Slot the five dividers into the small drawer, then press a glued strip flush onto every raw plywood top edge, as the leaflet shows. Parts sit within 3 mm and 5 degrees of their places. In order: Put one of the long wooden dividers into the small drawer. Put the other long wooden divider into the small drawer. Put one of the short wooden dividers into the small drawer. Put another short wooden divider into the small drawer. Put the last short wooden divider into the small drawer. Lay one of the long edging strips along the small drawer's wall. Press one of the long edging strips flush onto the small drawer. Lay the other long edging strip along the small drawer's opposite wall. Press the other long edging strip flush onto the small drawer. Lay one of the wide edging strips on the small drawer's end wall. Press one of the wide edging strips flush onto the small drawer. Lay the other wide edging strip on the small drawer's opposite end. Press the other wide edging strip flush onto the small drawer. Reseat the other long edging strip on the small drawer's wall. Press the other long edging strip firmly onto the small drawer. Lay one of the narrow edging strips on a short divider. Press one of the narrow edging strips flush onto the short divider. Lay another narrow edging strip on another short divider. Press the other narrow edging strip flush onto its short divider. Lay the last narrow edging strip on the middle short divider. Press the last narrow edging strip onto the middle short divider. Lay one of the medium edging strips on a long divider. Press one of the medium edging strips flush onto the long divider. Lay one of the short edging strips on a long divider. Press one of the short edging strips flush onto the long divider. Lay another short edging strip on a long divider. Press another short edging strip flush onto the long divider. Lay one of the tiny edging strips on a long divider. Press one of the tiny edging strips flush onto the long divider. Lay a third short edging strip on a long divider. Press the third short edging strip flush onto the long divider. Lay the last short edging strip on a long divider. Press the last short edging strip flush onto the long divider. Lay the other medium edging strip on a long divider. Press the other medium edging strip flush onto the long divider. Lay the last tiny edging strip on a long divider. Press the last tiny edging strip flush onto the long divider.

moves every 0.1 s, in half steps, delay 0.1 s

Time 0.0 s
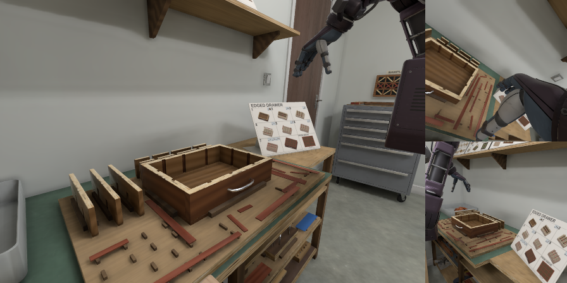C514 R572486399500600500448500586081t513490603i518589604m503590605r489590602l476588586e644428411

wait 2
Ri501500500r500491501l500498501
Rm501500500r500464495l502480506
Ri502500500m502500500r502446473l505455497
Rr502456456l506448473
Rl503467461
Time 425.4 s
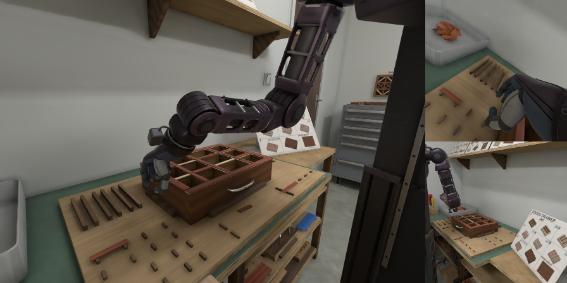C514 R463554341487598486430500571013t514521590i514557591m505536562r491534555l482532550e542510370

R423556422503510498500
R443568440502508499500
R468562466
R488546486
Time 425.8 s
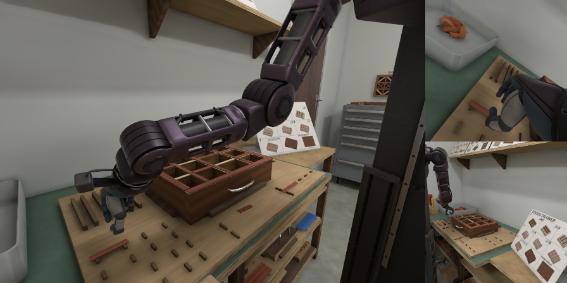C514 R450566329488599488434501575013t514521590i514557591m505536562r491534555l482532550e527504353

R498524497501500502500
hold
hold
hold
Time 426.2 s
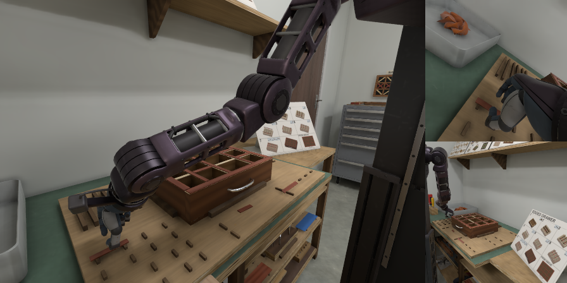C514 R450569329487599489434500575013t514521590i514557591m505536562r491534555l482532550e526503351

hold
R503508498500498500500
R505518497500496500500
R504522495
R502522496
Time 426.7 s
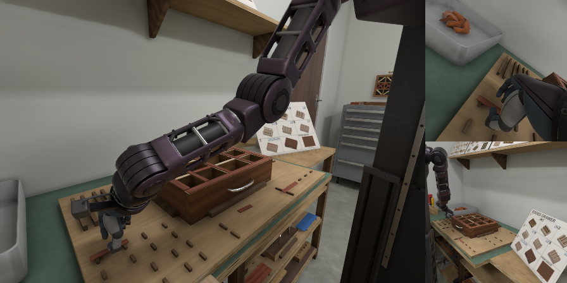C514 R451572329487599488432500574013t514521590i514557591m505536562r491534555l482532550e525503350

R500516497
R502510499
hold
R502500499500498500500
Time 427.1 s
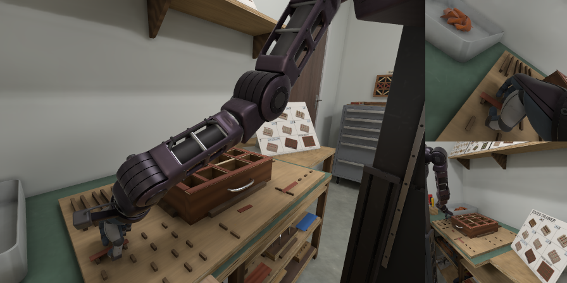C514 R450575329487599488432500574013t514521590i514557591m505536562r491534555l482532550e524502349

hold
Rt501505500i501495500
hold
hold
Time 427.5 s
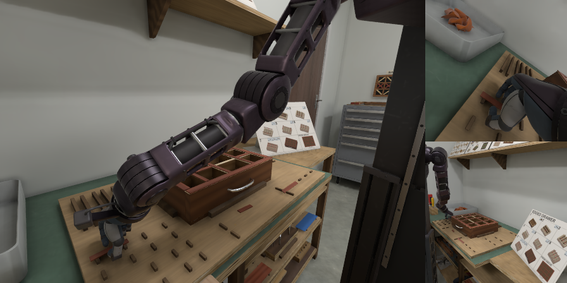C514 R450575328487599488432500573008t515525590i515554591m505536562r491534555l482532550e524502349

Rt500502500i500495500
Rt500501500
Rt499497500i500495500
Rt500496500i501495500
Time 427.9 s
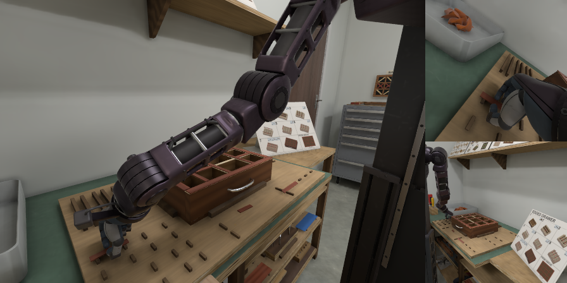C514 R450575329487599488432500573004t515526590i515549592m505536562r491534555l482532550e524502349

Ri501495500
Ri501495500
Rt500501500i500499500
Rt500505499i500498498m500500499r500500499l501501499
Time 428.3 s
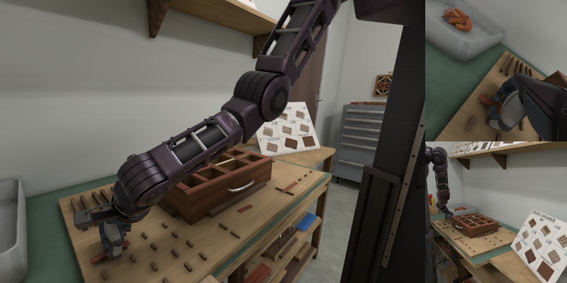C514 R450575329487599488432500573005t515523590i516544592m505536562r491534555l482532550e524502349

Rt500505500i500498500m500500501r501500500l501501500
Rt500501500i500499500
Rt500502499i501495498m500500499r500500499
Rt500504497i501494496m500500497r500500497l500500498
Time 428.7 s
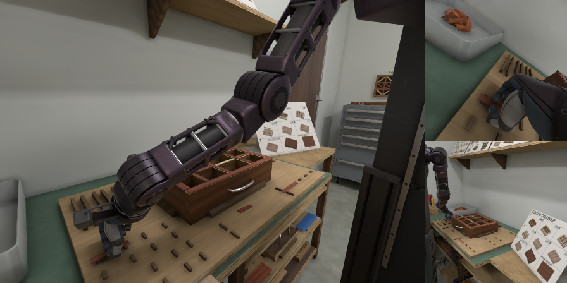C514 R450575328487599488432500573003t515525591i516545592m505536562r492534555l482533550e524502349

hold
R502494499t500506497i501493496m500500497
R502480499m500500497r500500498l501500498
R502468499r500500498
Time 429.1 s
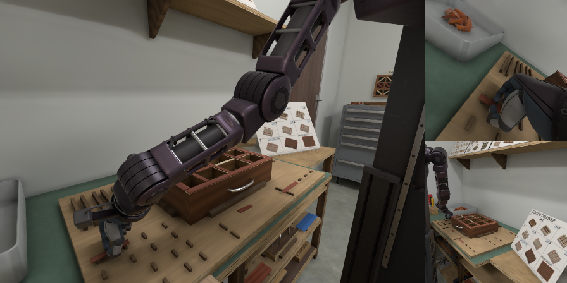C514 R451574328487599488432500573003t514525591i516545592m505536559r492534552l482533548e525502349

R502462499m500500497r500500498l500500498
R502468499
Rm500500497r499500498l500500498
hold
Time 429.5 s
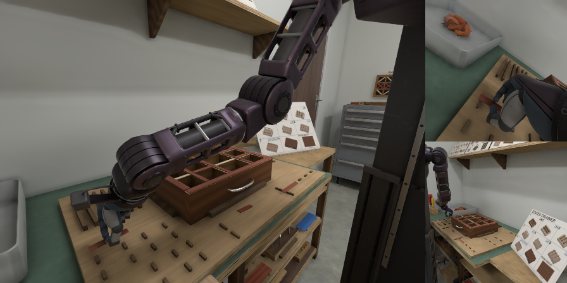C514 R451567329487599488432500573003t514525591i516545592m505536555r492534550l482533545e527504352

hold
Rm500501499r500501498l500501499
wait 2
R502478503
R504458509m500501499r500501499l500501499
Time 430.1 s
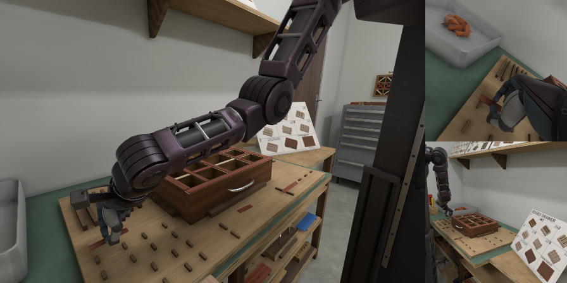C514 R451566329487599488432500573003t514525591i516545592m505537553r492535548l482534544e528504352

R514438534e525516549
R526430560501502502500e535520571
R537440589
R544456611e561518589
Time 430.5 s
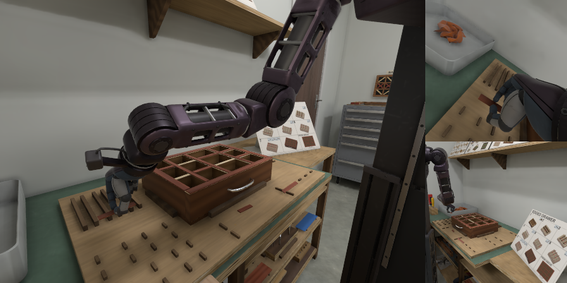C514 R454555337487598488432499574004t514525591i516545592m505538552r492535547l482535543e532507360

R549474620498500501500e578516575
R551486623e588514551
R550494626500502500500e589512535
R549500624e578502545
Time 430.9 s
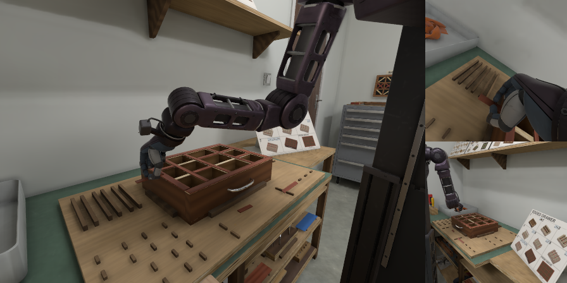C514 R465550364486598487433500574004t514525591i516545592m505538552r492535547l482535543e551511376

R549504624
R548504623501502502500
R544506614
R539510600
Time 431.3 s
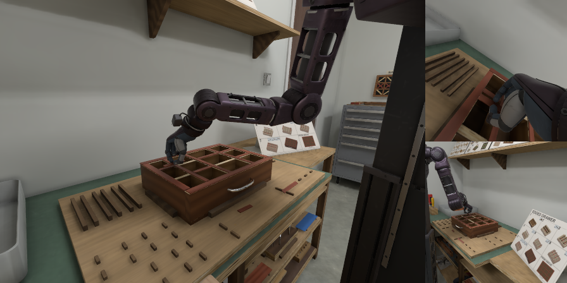C514 R474551389485598487433500574004t514525591i516545592m505538552r492535547l482535543e564508390

R528516571
R519518543
R507512517
R501504504
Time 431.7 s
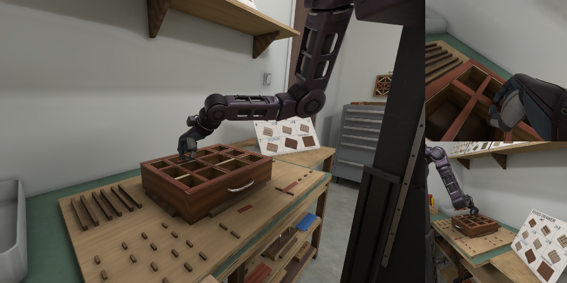C514 R479554399485598487433500575004t514525591i516545592m505538552r492535547l482535543e568505395

hold
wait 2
R499502498500502500500
R499504498
R499506498
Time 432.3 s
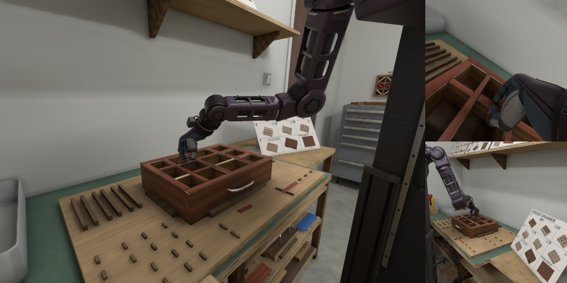C514 R479554400485598488434500575004t514525591i516545592m505538552r492535547l482535543e568505395

R500506497
R500506497
R500506497
R500506497
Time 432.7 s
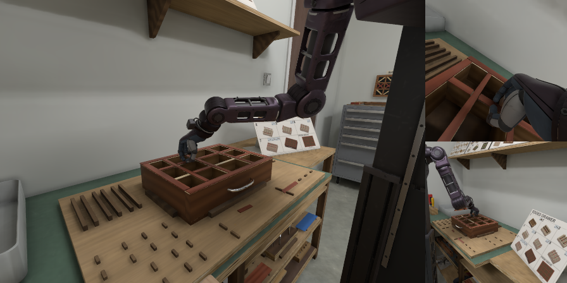C514 R479556400485598488434500575004t514525591i516545592m505538552r492535547l482535543e568505395

R500506497
hold
R499504498t500504498i501494497r500501500
R499500498t500501499i500498499r500501500
R499498498t500499500i500501500r500499500
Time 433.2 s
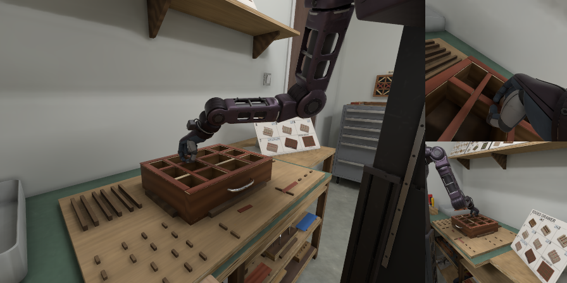C514 R479556400485598488434499575004t514525591i516545593m505538552r492536547l482535543e568505395

Rt500497500i500503500r500499500
R500496497t500494501i500506500
R507490493t500493500i499512500m500499504r500499503l500499503e506496508
R514486488t500498499i499510499m500499505
